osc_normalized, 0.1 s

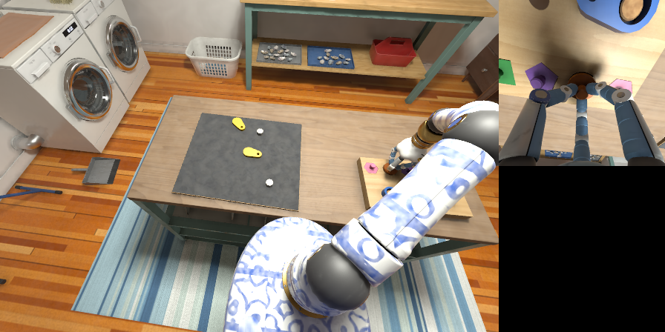R 507 -351 67, 1 0 -100, 31 95 1, 15, tips 0 -16 146, 14 7 146, -12 7 146. Base. Camera 8 159 778, 52 6 -85, 12 -99 0

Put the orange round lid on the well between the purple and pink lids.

[0.000, 0.000, -0.014, 0.000, 0.000, 0.000, 1.00, 0.000, 0.000, 0.000, 0.000, 0.000, 0.000, 0.000, 0.000, 0.000, 0.000, 0.000, 0.000]
